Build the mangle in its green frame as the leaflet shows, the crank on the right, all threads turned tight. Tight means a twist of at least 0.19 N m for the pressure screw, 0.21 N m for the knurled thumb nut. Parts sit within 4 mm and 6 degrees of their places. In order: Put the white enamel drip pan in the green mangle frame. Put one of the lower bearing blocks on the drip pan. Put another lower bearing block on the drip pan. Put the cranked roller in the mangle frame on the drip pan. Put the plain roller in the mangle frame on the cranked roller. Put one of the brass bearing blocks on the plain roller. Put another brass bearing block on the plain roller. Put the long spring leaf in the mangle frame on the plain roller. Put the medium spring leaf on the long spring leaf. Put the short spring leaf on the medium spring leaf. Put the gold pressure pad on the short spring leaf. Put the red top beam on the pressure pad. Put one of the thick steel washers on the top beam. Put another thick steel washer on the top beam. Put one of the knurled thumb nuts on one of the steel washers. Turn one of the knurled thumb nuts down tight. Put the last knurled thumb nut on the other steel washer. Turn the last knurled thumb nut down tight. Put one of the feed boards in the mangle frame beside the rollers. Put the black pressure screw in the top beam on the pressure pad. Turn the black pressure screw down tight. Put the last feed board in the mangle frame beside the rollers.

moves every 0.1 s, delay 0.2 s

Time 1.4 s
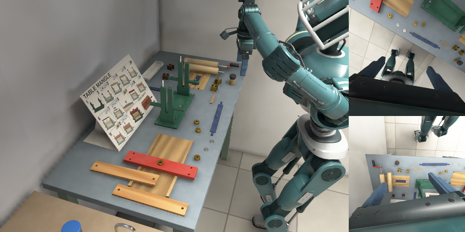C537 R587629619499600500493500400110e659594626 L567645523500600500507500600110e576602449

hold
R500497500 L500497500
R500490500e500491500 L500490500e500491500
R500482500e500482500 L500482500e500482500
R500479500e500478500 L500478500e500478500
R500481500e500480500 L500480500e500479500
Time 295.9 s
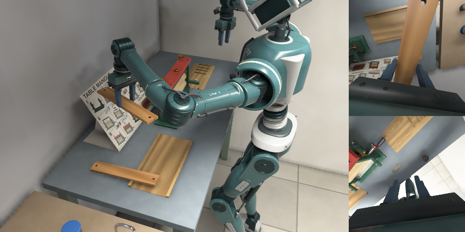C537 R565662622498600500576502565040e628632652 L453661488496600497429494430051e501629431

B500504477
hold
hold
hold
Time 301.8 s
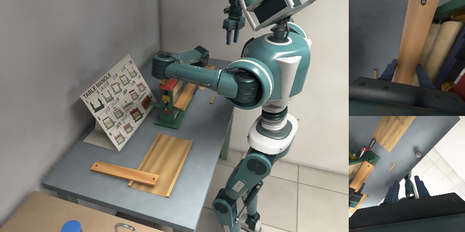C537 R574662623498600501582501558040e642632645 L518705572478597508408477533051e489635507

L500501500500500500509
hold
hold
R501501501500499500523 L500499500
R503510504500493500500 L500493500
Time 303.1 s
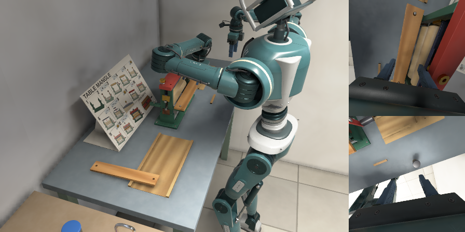C537 R579683632498600501540500591063e654638642 L520687571478597508409477533060e489626506

R509539516501470500500 L484464459498500495500
R507536512500477501500 L480475452498500495500
R506533508500485501500 L478483448498500495500
R503526504500493500500 L476489446497500495500e498503438
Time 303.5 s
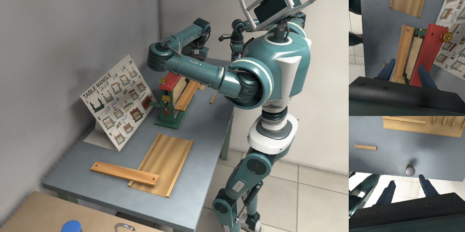C537 R583701639498600501496499600063e659640639 L517668559482598507408481533060e486618492

R500518501 L476493446497500495500
R500510500 L476496446498500495500
R500503500 L476499445498500495500
L477502444497500495500
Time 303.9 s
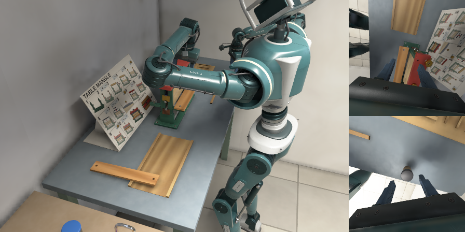C537 R584713641498600500482499598063e659641639 L507662536489599505407489534060e485620465

L478503447497500495500
L481503456498500496500
L485502467498499497500
L492501482
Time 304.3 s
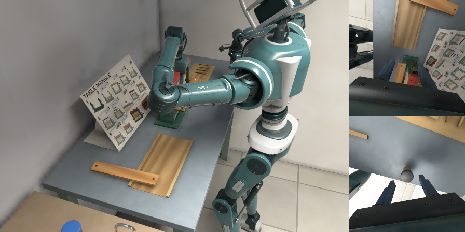C537 R584714641497600501482499598063e659641639 L497662513497600502406496535060e492627440

L497501494
hold
L500500500500500500500
hold
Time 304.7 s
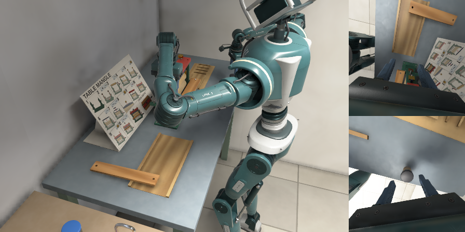C537 R584714641497600501482499598063e659641640 L493663504500600501406499534060e496630432

hold
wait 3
R499500500
hold
hold
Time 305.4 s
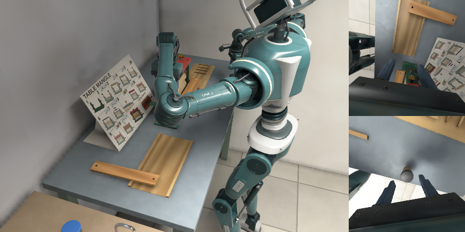C537 R584714641497600501482499598063e659641640 L493663504500600501406499534060e496630432

hold
R500507500500499500488
R500513500
R500517500
R500517500501500500500
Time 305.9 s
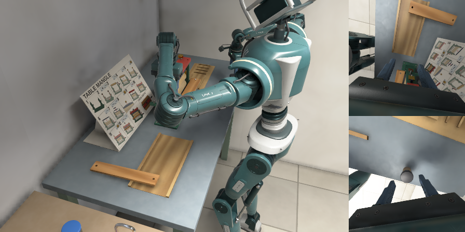C537 R584715642497600501482499598062e659642640 L493663504500600501406499534060e496630432

R501513500
R500507500
R500503500
hold
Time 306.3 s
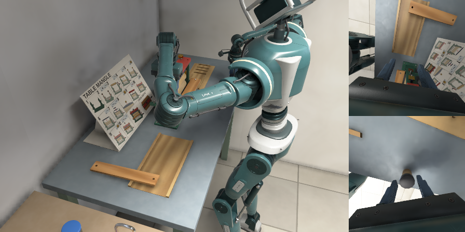C537 R584722642498600501481498598051e657643640 L493663504500600501406499534060e496630432

hold
R500500500500500500476
hold
hold
hold
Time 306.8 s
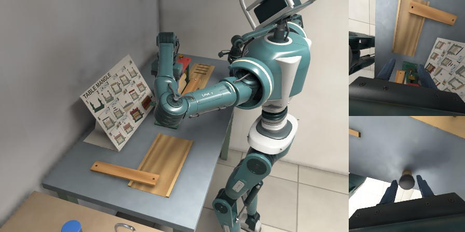C537 R584723642498600501481498598051e657643640 L493663504500600501406499534060e496630432

hold
hold
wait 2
R500494500
R500485500
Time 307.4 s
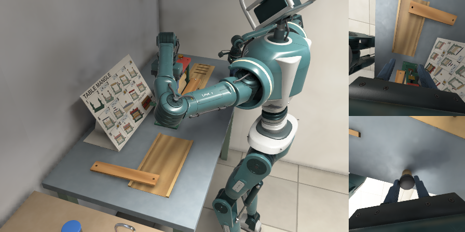C537 R584723642498600501481498598038e657643640 L493663504500600501406499534060e496630432

R500469500
R498456500500499500500
R492453495500496500500
R485456490500492499500
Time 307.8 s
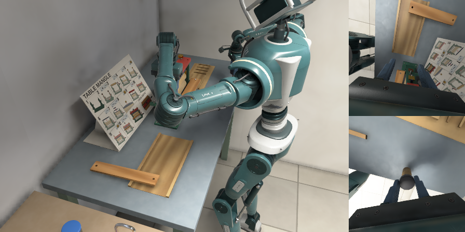C537 R584713642497600502481498598038e659642640 L493663504500600501406499534060e496630432

R475459484500482499500e477496510 Le500500501
R468461479500473500500e466495514
R464461475500469500500 Le501498499
R461460473500469500500
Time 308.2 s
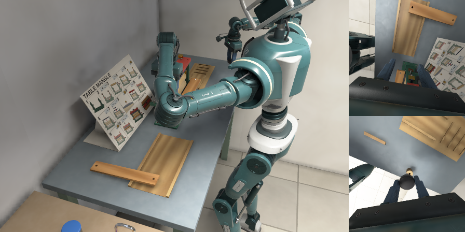C537 R576694636497600502462498592038e655640642 L493662504499600501406499534060e496630432

R460460473500469500500
R460461473500469500500
R461462474500469500500
R462464475500469500500e450481497
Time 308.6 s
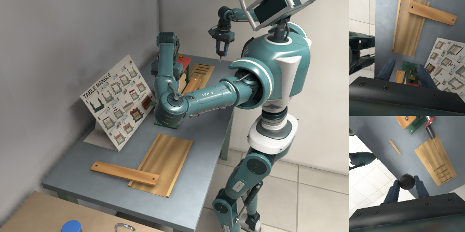C537 R560676624497600502424497565038e634637647 L493663504500600501406499534060e496629432

R461467473499471500500e452473492
R458469471499473500500e452465486
R454472469500472500500e450469481
R452476468500470501500e451471476
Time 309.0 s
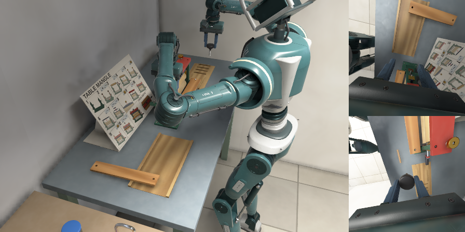C537 R543661612498600500403498525038e612628646 L493662504499600501406499534060e496629432

R452483468500471501500e453478473
R453489469500472501500e454488471
R452496468500471501500e453496467
R450501467500469501500
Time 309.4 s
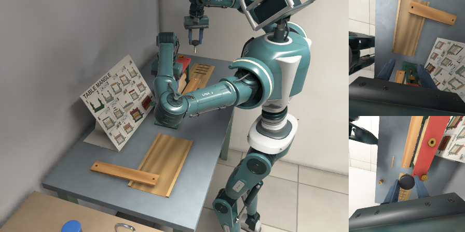C537 R522651598498600501402498481038e590616636 L493663504499600501406499534060e496629432

R453506469500471500500
R459509473500475501500
R476514484500486501500
R491516495500495501500
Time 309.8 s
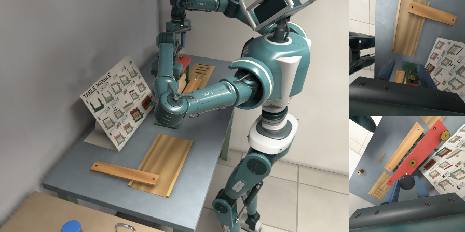C537 R502652584498600500419499441038e570615620 L493663504500600501406499534060e496629432

R498511501
hold
R500501500
hold
